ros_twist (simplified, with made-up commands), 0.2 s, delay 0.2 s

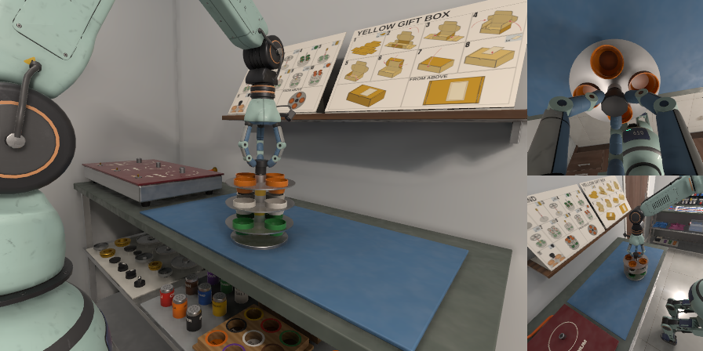R 436 36 211, 0 1 -100, -66 -75 -1, 34, tips 0 -26 146, 21 12 146, -20 13 146. Base. Camera -63 -448 291, 72 68 -17, 69 -72 2

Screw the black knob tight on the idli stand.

twist: {linear: {x: 0.000, y: 0.000, z: 0.000}, angular: {x: 0.00, y: 0.00, z: -0.77}}
gripper: {position: 0.019}
thumb: {thumb_x: 0.000, thumb_y: -0.016, thumb_z: 0.008}
index: {index_x: 0.015, index_y: 0.018, index_z: 0.014}
middle: {middle_x: -0.020, middle_y: 0.008, middle_z: 0.013}
cmd_vel: {linear: {x: 0.000, y: 0.000}, angular: {z: 0.00}}
